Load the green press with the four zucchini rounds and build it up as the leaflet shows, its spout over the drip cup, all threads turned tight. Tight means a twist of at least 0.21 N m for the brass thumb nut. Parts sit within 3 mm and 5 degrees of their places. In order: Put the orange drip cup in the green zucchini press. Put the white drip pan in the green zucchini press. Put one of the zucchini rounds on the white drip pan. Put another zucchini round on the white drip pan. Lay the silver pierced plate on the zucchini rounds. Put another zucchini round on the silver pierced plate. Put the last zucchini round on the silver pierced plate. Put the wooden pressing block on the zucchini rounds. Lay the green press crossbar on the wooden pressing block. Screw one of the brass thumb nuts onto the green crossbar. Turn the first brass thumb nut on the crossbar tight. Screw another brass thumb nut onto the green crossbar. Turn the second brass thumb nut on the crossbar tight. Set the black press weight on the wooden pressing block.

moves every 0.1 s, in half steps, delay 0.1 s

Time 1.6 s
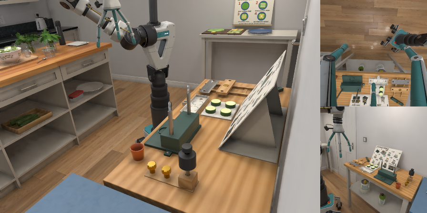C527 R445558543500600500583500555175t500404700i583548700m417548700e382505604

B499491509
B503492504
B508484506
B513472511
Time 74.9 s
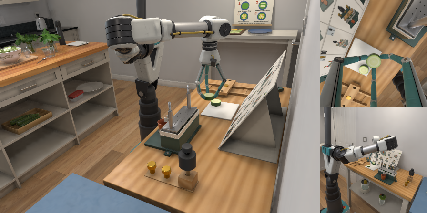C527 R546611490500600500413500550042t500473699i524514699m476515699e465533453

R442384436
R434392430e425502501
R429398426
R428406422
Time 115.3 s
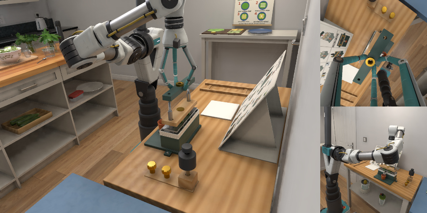C527 R509583448500600500413500550028t500471699i513510697m487509697e428546453

R495512506
R496514505
R497516503
R499520504
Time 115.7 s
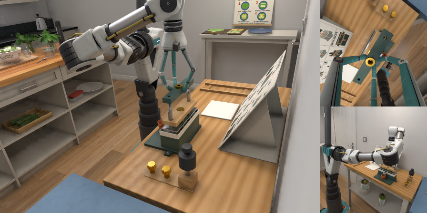C527 R509586448500600501412500548028t500471699i513510697m487509697e427547453

R499530504
R499538504
R500536503
R500526503
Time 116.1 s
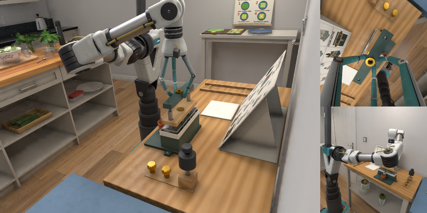C527 R509591448500600500412500548028t500471699i513510697m487509697e426550453

R500512503
hold
R499498504
R499496504
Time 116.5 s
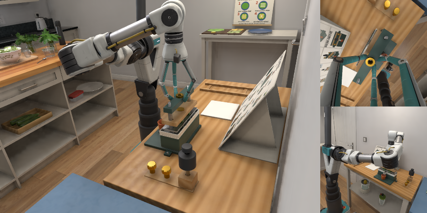C527 R509595448500600500412500548028t500471699i513510697m487509697e425552453

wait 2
Rt500513497i499494499m501494499
Rt500499500i500500501m500500501
Ri501500500m499500500
Rt500499500i502500500m498500500
R500488503t500499500i503500500m497500500
R499476502t500498500i503501500m497501500
R497456497500498500500t500492500i515506501m485507501
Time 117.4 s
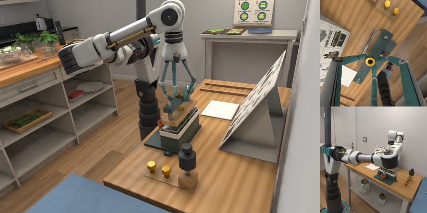C527 R509594448500600500412500548033t500468699i514511698m486511698e425552453

R492442488499490502500t500493500i517507501m483507501
R477442459497472500500t500497500i512505501m488505501
R459454428499454502500t500502500e485500505
R443480401500440500500t500504500e472512508
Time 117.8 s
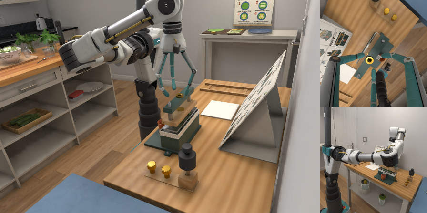C527 R507586444500600500408500540060t500461699i530518699m469518699e426549453

R435502388500434500500e465516510
R435522386500430500500
R438534388497430500500
R441548391497428500500
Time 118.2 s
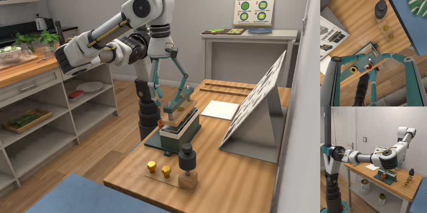C527 R497586426501600501400501504058t500465699i530518699m469518699e422551454

R443560395497428500500m500500501e486546498
R446576403497428500500e486546498
R451588416497430500500e485544503
R461598435497432500500e483540504
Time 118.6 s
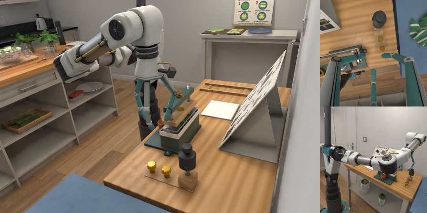C527 R489595410501600501405501470058t500465699i530518699m469518700e419558454

R471600454497438500500
R484590473497448500500
R491572487497460500500
R497546497498474499500
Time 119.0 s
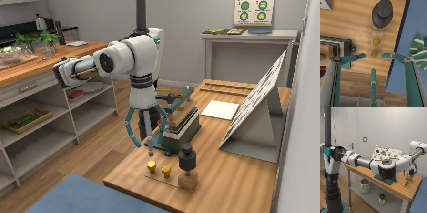C527 R483612400500600501422500438058t500465699i530518699m469518700e417564455

R497524503500486500500
R499508504500494500500
hold
hold
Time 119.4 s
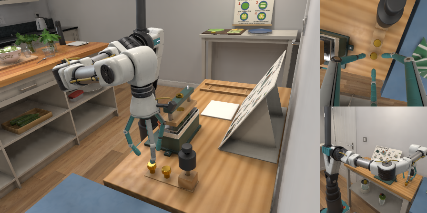C527 R483618400500600500429500429058t500465699i530518699m469518700e416566455

R500508503t500503500i498499501m503498500
R502518501t500505500i497498501m505497500
R502530501t500505500i496497500
R502536501t500505500i495497500m504498500
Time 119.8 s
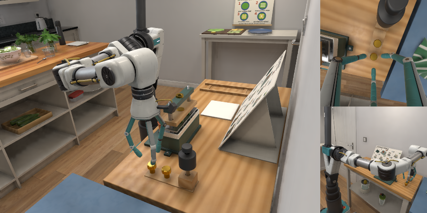C527 R483619400500600500430500429053t500467699i529517700m472516700e415566455

R500538503t500505499i493496498m507496498
R499536502t500502500i498499500m502499500
R499532502
R499524502
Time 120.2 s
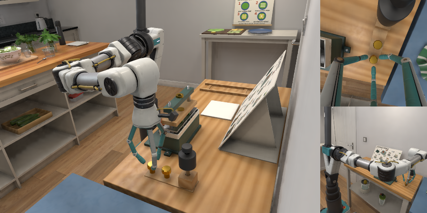C527 R483626399500600500430500429041t500473699i523513699m477513699e415568455

R499514504
R499506504
hold
hold
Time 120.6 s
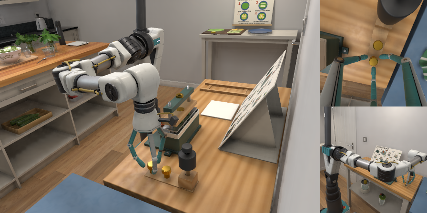C527 R483629399500600500430500429042t500472699i524514700m476514700e414568456

hold
Rt500505500i496497500m505497500
hold
Rt500505500i496497500m505497500
Rt500505500i496498500m505497500
Rt500505500i496498500m505497500
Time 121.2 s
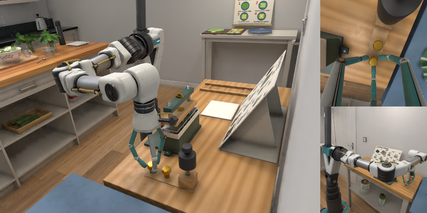C527 R483629399500600500430500429032t500477699i520511699m481511700e414568456

Rt500505500i496498500m505497500
Rt500499500i496498500m501500499
Rt500503499i497498499m505497498
Rt500508497i492495497m510494496
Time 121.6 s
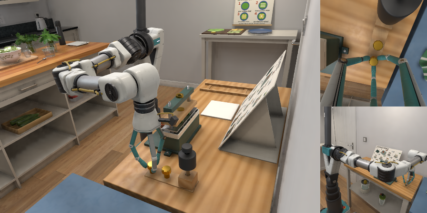C527 R483629399500600500430500429026t500480700i517510700m483510700e414568456

hold
Ri492496497m510494497
hold
hold
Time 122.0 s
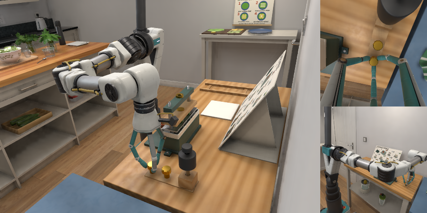C527 R483630399500600500430500429025t500481699i517509699m484510700e414568456

R499492504m509493497
R499480504498500499500e500482500
R499464504e499464502
R499448504e499444502
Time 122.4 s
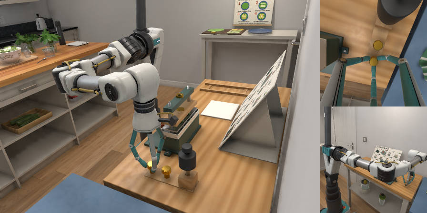C527 R483629399500600500430500429025t500481699i516509699m484510700e414568456

R499434504e502436501
R500434503e503436500
R500440503e503442500
R499450504e503448500
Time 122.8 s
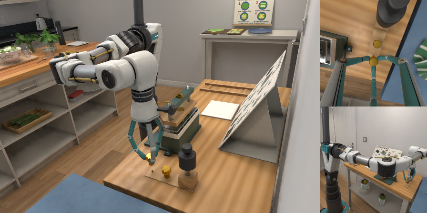C527 R483621399501600500429500429025t500481699i516509699m484509700e414559456

R499458504e502452501
R500458503e500452500
R500458503e500454500
R500458503e503456500
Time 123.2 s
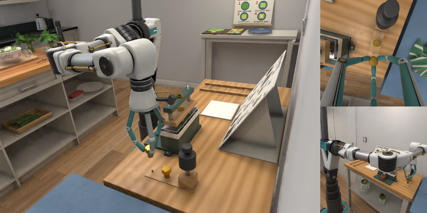C527 R483613399500600500430500429025t500481699i516509699m484509700e414551456

R499464504e500460500
R499462504e501460498
R499462504e501460498
R499460504e503460500
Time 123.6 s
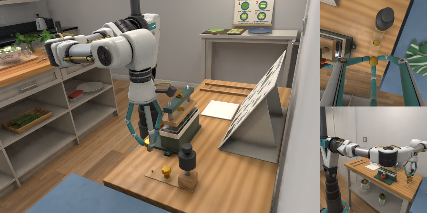C527 R483607399500600500430500429025t500481699i516509699m484509700e414544456

R499462504e503462500
R500464503e503464500
R500466503e504466498
R500468503e505468497
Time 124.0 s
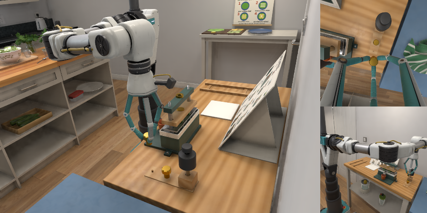C527 R483601399501600500429500429025t500481699i516509699m484509700e414538457

R500470503e504470498
R499470504i492495497e504472498
R499472504e503472497
Re503474497
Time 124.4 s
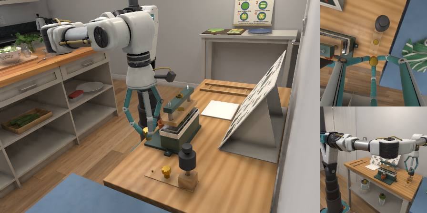C527 R483597399500600500430500429025t500481699i516509699m484509700e414533457

Re503482497
hold
Re503498497
hold
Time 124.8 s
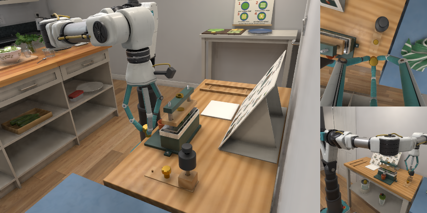C527 R483595399500600500430500429025t500481699i516509699m484509700e414530457

hold
hold
R505488515500486500500
R512480526500472500500
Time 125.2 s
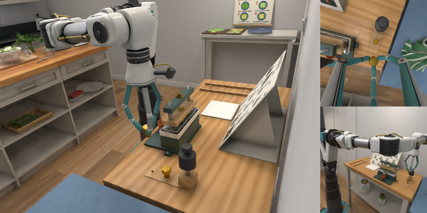C527 R483595399500600500430500429025t500481699i516509699m484509700e414530457

R521466542500444500500
R529456555500424500500
R534450564500408500500
R536448568500402500500
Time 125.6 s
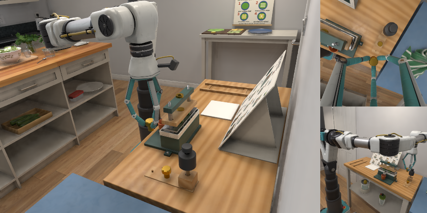C527 R486591404500600500449500414025t500481699i516509699m484509700e414529457

R536450571502398501500i491494496m511493496
R538452570502398501500t500508498i489493496m512492496
R539454571502398501500t500510498i488492496m513491495
R539458571500400500500i488493496
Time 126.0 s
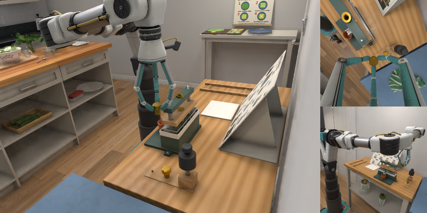C527 R492583415500600500503500400024t500481699i516509699m484509700e415528456

R538468572500402500500
R535480570500408500500e513488498
R528496553502426501500e507490498
R517506533502450501500
